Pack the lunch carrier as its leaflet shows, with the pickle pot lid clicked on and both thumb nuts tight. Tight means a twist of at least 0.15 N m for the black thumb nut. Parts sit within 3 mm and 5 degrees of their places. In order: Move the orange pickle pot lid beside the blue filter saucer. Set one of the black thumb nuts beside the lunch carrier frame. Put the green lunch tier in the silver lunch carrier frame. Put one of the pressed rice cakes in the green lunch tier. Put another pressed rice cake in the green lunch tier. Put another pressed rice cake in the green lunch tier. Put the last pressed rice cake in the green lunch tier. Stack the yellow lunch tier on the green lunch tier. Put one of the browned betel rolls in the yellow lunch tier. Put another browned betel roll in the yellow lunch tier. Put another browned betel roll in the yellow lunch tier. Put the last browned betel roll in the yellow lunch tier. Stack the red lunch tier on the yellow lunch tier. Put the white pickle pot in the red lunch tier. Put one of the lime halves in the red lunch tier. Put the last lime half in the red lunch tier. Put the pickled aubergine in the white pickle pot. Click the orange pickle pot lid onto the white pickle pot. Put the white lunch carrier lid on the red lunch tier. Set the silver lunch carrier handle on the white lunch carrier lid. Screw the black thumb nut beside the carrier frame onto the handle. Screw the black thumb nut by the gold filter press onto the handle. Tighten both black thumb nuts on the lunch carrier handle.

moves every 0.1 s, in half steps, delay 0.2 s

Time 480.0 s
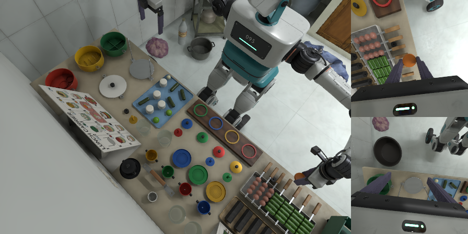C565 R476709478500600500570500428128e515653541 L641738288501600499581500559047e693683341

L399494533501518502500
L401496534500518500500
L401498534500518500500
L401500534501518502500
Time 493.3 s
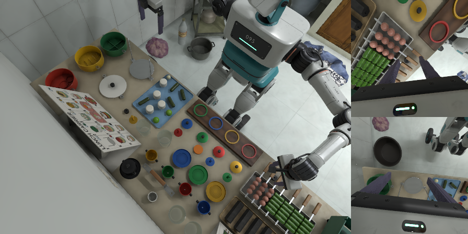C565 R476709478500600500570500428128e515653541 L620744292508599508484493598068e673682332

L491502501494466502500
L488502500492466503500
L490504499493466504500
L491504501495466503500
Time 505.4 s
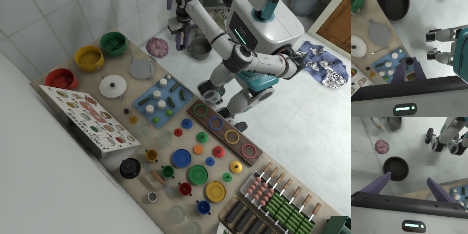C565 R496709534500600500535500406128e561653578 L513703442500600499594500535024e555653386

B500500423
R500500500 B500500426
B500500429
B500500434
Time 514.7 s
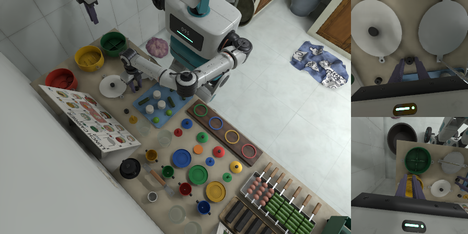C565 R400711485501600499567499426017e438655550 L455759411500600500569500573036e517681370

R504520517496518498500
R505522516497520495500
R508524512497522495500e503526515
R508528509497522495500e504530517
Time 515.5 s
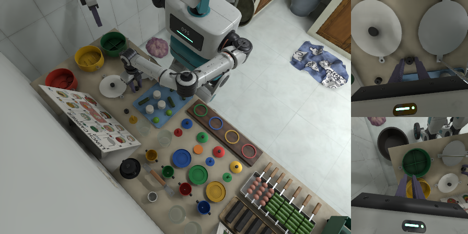C565 R404722490507599492542490410017e440668557 L455759411500600500569500573036e517681370

R518532483498518494500e490538499
R519530478498516494500e488538496
R520528472498514494500e485534491
R521526470501512494500e481530486
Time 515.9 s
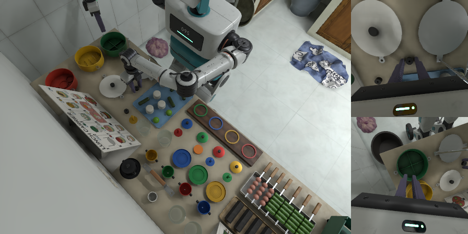C565 R408729486511599489529486405017e438676557 L455759411500600500569500573036e517681370

R520522468501510494500e479524483
R518518466502508496500e479520483
R518514466502508499500e480516480
R517512467503508501500
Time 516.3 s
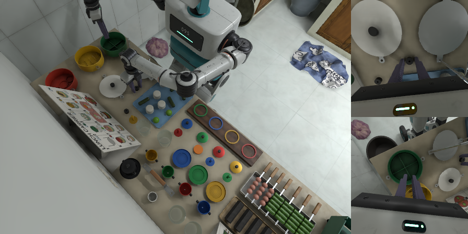C565 R412734479514598489520486403017e434682554 L455759411500600500569500573036e517681370

R516510470504508502500
R514506474505506504500e480508477
R511504476505506504500
R510502479506506506500
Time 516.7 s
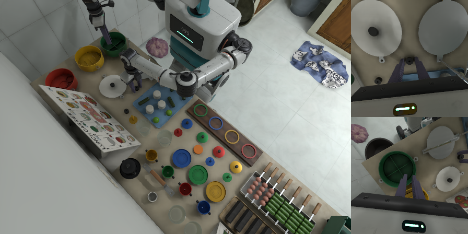C565 R415736472511599491515490402017e429685548 L455759411500600500569500573036e517681370

R508502483506506506500
R505498485506506506500
R502498489504504507500
R502498492504504507500
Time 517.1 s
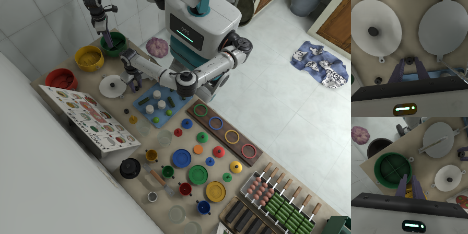C565 R417736468507600496510495401017e425687543 L455759412500600500569500573036e517681371

R501498494504504507500
R501498494503504505500
R499498496502504503500
R501498497502502503500
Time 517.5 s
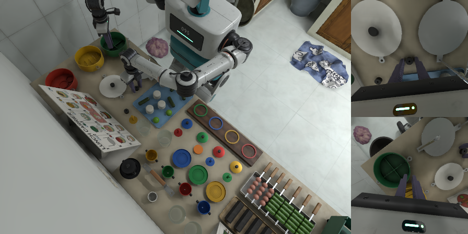C565 R417736467502600499507499400017e423689540 L455759411500600500569500573036e517681371

hold
Re501478502
Re502476503
Re504458507
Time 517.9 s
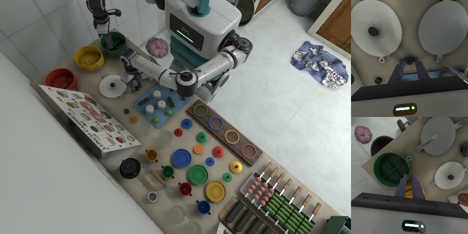C565 R417735466500600500507500400017e423689539 L455759411500600500569500573036e517681370

hold
hold
hold
hold
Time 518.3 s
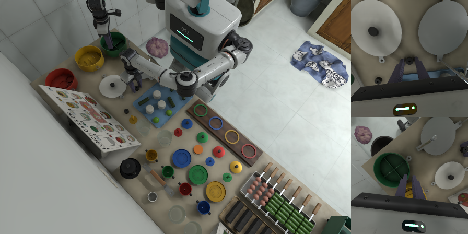C565 R417735466500600500507500400017e423686539 L455759411500600500569500573036e517681370

hold
R498518501501502502500 L498474501
R498538501 L498444501
R498548501 L500420500500494500500
R498548501 L504410495500488500500
R500546500 L509410485500478500500
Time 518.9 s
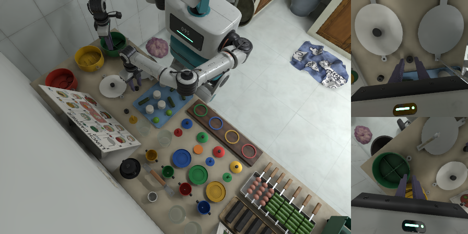C565 R417741467500600500506500400017e424687540 L455751412500600500568500573036e517675370

R500542500 L516416473500468500500
R500532500 L522426457500464500500
R500522500500500500483 L527436444501464497500
L532446436501466497500
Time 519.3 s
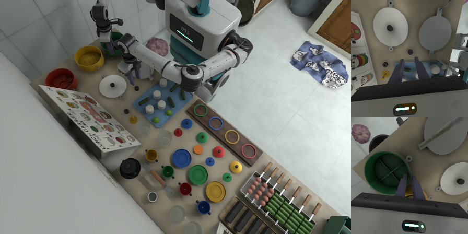C565 R417751467500600500506500400017e424689541 L457731407499600499553501585036e523665367

L536456431500466500500
L540464426500464500500
R500500500 L540470423500464500500
L540474423499464498500
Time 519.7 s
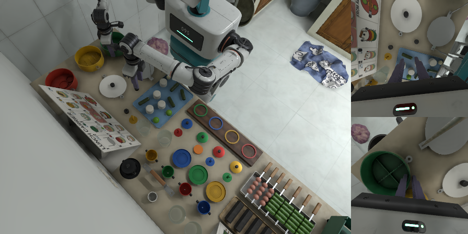C565 R417753467500600500506500400014e424689541 L464720392499600500528500596036e534661359

L540480423499466498500
L541484420499466498500
L542486418500464500500
L541488420500464500500
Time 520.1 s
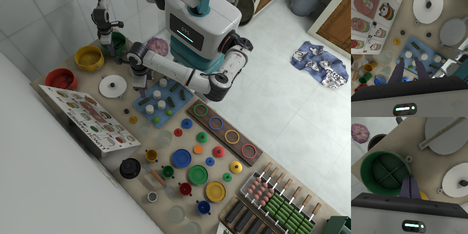C565 R417753467500600500506500400003e424689541 L474715375500600500501500600036e546659352

L543492419499466498500
L542494418499466498500
L540494419500464500500e547496488
L541496420500464500500
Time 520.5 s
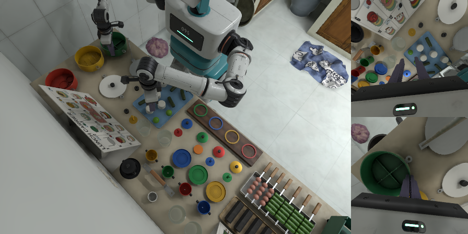C565 R417753467500600500506500400003e424689541 L483712357500600500474500597036e557660347

L543496419499466498500
L542498418499466498500
L541502420500464500500
L540510423500466500500
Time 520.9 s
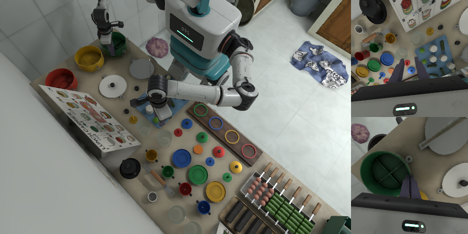C565 R417753467500600500506500400003e424689541 L492711339500600500449500586036e566660345

L536518431499470498500
L522528457497480499500
L508534483497488499500
L501522497
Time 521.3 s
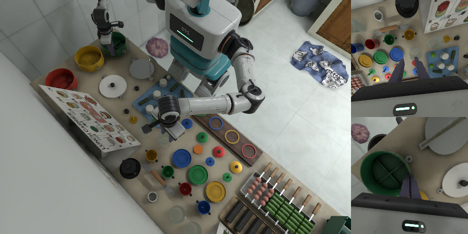C565 R417753467500600500506500400003e424689541 L500714323500600501430500571036e571663343

L500508500
L500500500
hold
R500496500
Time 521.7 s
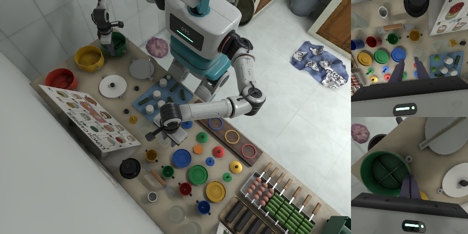C565 R417753467500600500506500400003e424689541 L501718322500600500427500569036e572664343

R500470500
R500440500
R502412499
R501396497500502500500
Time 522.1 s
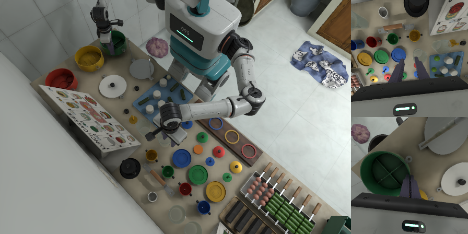C565 R417746467500600500506500400003e424688541 L501718322500600500427501569036e572664343

R506392494500504500500
R511396491
R515412486501504502500e480472458 Le500500500
R518428481e488452467
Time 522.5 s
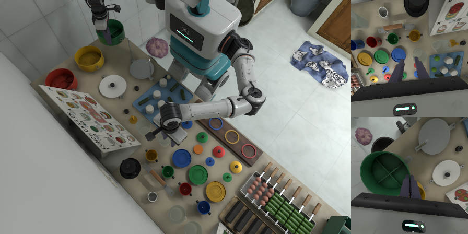C565 R418723465500600500504500400003e421685535 L501718322500600500427501569036e572664343

R523432477502502499500e491440468
R536432464502504499500e490436456
R552436449500504500500e491434443
R565450438500504500500e495434438
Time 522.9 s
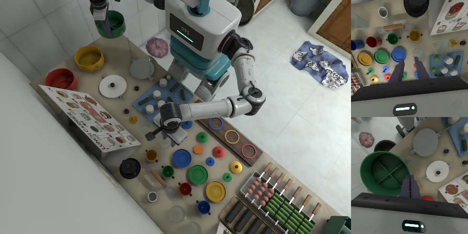C565 R424707460500600501501501400003e418673526 L501718322500600499427501569036e572664343

R569470433500504500500e502432441
R564486437500504500500e509434448
R561496440e509448448
R565502435499502498500e506462433
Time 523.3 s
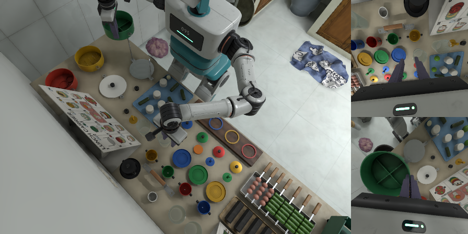C565 R438700446499600501497501400003e418658513 L501718322500600500427501569036e572664343

R573506428499504498500e509468420
R573516428499504498500e513474417
R563528439500504500500
R536538464
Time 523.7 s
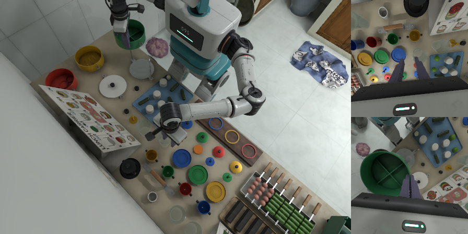C565 R454702431499600501494501400003e421650496 L501718322500600500427501569036e572664343

R511544488
R500530500
R498508501499500498500
hold
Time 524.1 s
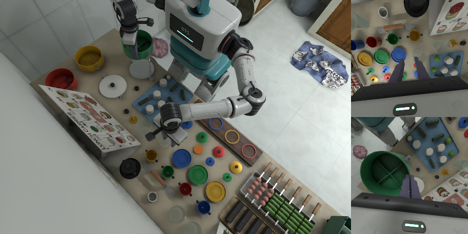C565 R458710426499600500493500400003e421652490 L501718322500600500427501569036e572664343

hold
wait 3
R501516502503500501500
R501532502
R501530502
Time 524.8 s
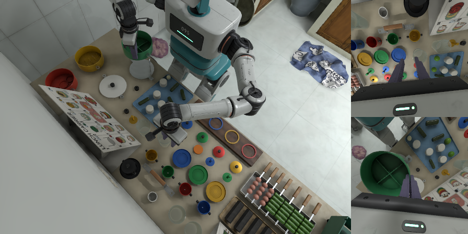C565 R458710426500600500493500400003e420652490 L501718322500600500427501569036e572664343

R499520503
R501514502
R500512500
hold
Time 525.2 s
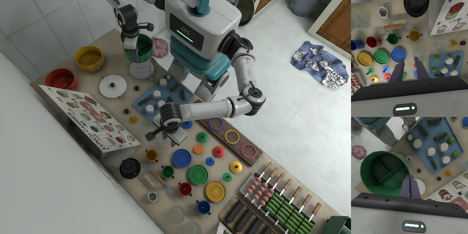C565 R458716427500600501493501400003e419655490 L501718322500600500427501569036e572664343

R498500501502500499500
hold
hold
hold
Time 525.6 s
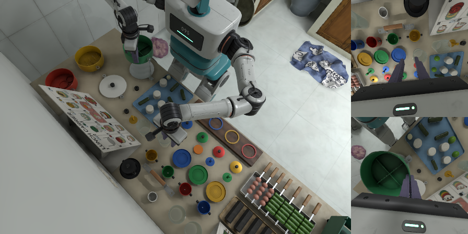C565 R458717427500600501493501400003e419655490 L501718322500600500427501569036e572664343

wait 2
R501524502
R501548502
R500558500
R500556500e493520497
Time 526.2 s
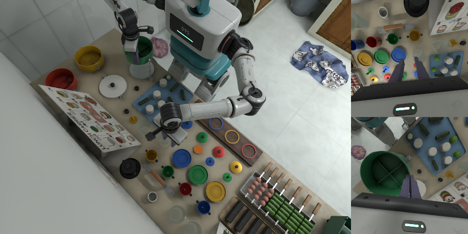C565 R458723427500600501493501400003e418658490 L501718322500600500427501569036e572664343

R501558502e493518500
R501558502
R500558500
R498558501
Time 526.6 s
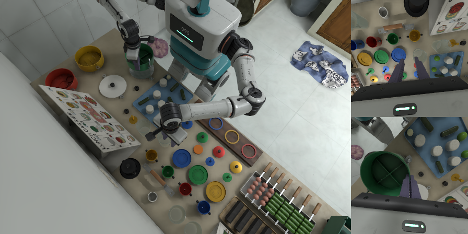C565 R458736427500600501493501400003e417663489 L501718322500600500427501569036e572664343

R499552503
R501542502
R501532502
R500522500
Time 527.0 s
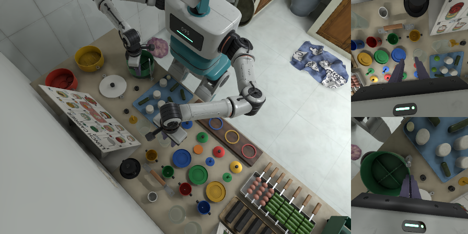C565 R458748427500600501493501400003e416668487 L501718322500600500427501569036e572664343

R498510501
R500502500500500500514
hold
hold
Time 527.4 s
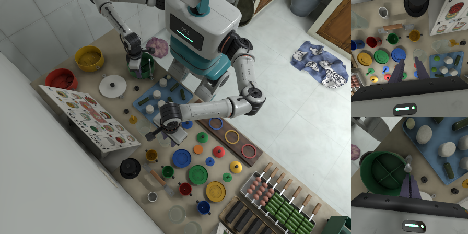C565 R458751427500600501493501400003e415670487 L501718322500600500427501569036e572664343

hold
hold
hold
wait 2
R500476500
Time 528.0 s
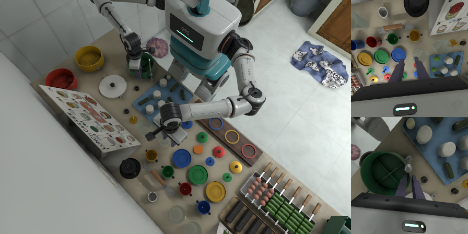C565 R458751427500600501493501400017e415670487 L501718322500600500427501569036e572664343

R502450499500500500538
R509432489501500497500e507464500
R518430473499498496500e514462481
R536448450500496493500e519472452
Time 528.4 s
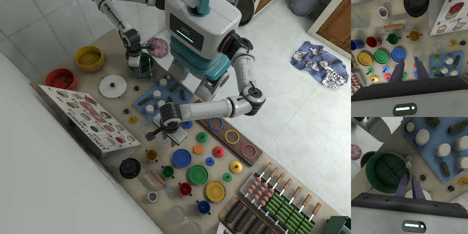C565 R459741426501600501493501400017e416665487 L501718322500600500427501569036e572664343

R551470433500496493500
R556486425500498493500
R558494424499498491500
R554500426499498491500
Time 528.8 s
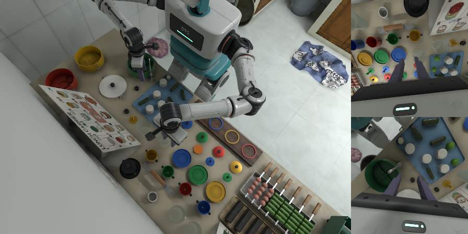C565 R469733413506600501496501400055e422661473 L501718322500600500427501569036e572664343

R553502427497496492500
R554508426497496492500
R554516426497498492500e544512435
R549530432497498492500
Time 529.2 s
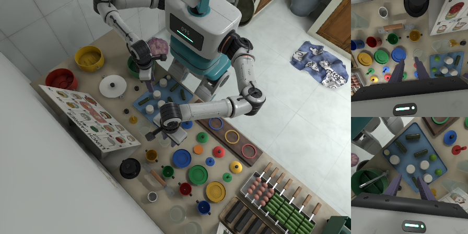C565 R481734396512599501498501400055e430664457 L501718322500600499427501569036e572664343

R540542445498498494500
R524546467498498497500
R507540488
R499524498499500498500
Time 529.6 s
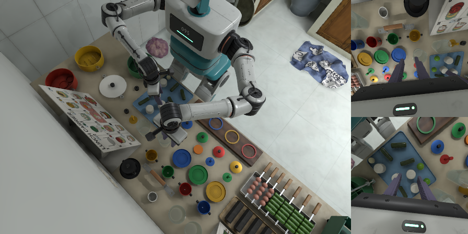C565 R490742385516599501500501400055e437669446 L501718322500600500427501569036e572664343

R498508501499500498500
hold
hold
R500500500
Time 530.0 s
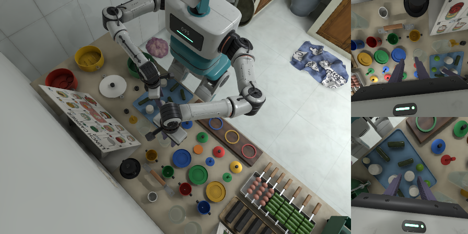C565 R490745384517599501500501400055e437671446 L501718322500600500427501569036e572664343

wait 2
R500524500
R500546500
R500546500
R500532500
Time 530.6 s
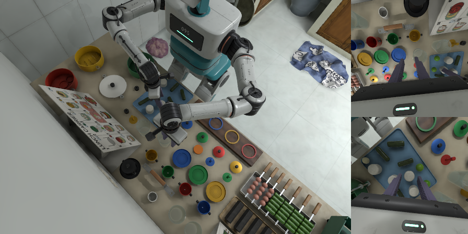C565 R490748384517599501500501400055e437674446 L501718322500600500427501569036e572664343

R500516500
hold
R500500500
R500500500500500500493
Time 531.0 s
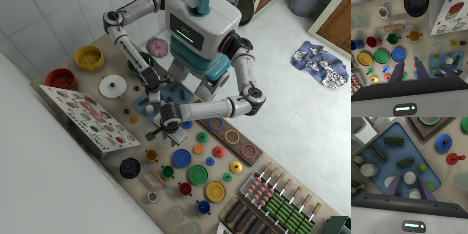C565 R490754384517599501500501400055e437676445 L501718322500600500427501569036e572664343

hold
hold
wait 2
R500500500500500500493
hold
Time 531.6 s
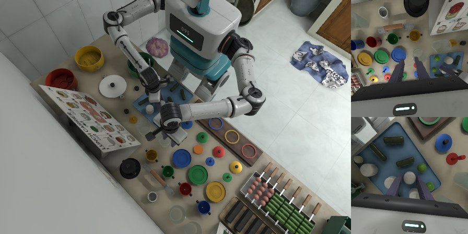C565 R490754384517599501500501400048e437676445 L501718322500600500427501569036e572664343

R500500500500500500497
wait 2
R500472500e499478506
R500440500
R502416499
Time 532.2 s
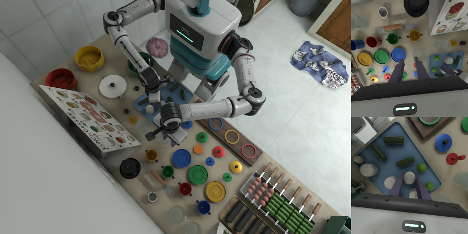C565 R490754384517599501500501400039e437675446 L501718322500600500427501569036e572664343

R501404502500500500500
R497398507
R494398513e502446518
R492400524
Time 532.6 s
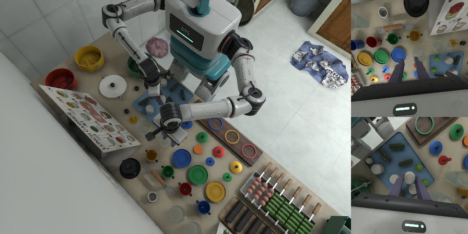C565 R490734385517599500500500400039e437665448 L501718322500600500427501569036e572664343

R488406537
R481418555500498500500
R477432570
R471450584
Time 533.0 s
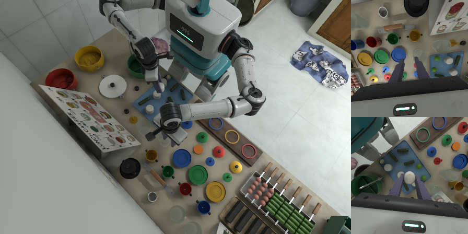C565 R488713391517599500500500400039e435655456 L501718322500600500427500569036e572664343

R470466592e461486579
R467482596e460494584
R467494599e461506586
R465504600e463514589
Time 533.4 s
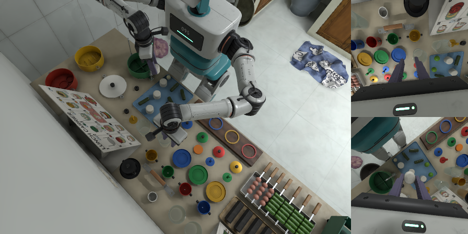C565 R481703410517599499501499400039e426652473 L501718322500600500427500569036e572664343

R467512599502498499500e468520590
R470528592e473530587
R471550584e479540581
R477574563e482548567
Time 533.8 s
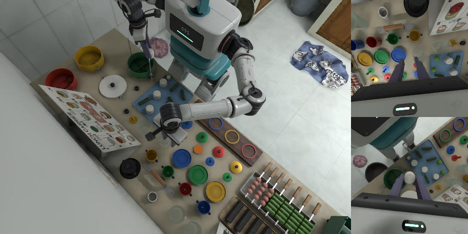C565 R474704432517599499502498400039e418656494 L501718322500600500427500569036e572664343

R484590542e486550545
R493594522503498501500e489542524
R498588508
R499572503
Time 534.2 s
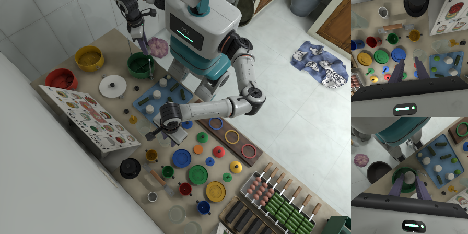C565 R470721444517599500502499400039e415667505 L501718322500600500427500569036e572664343

R501552502
R500526500
R500508500
R500500500
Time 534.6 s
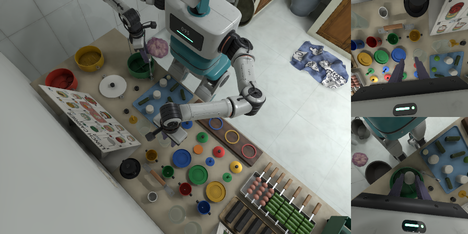C565 R470735445517599501503500400039e414672505 L501718322500600500427501569036e572664343

hold
hold
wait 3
R498520501502500499500
R498540501
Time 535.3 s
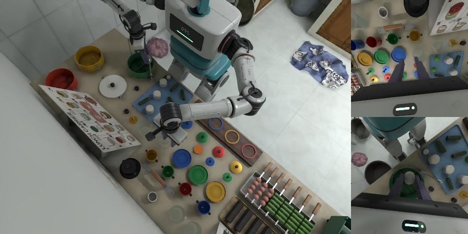C565 R470735444517599500503500400039e414672505 L501718322500600500427501569036e572664343

R498552501
R500552500
R500544500
R500532500
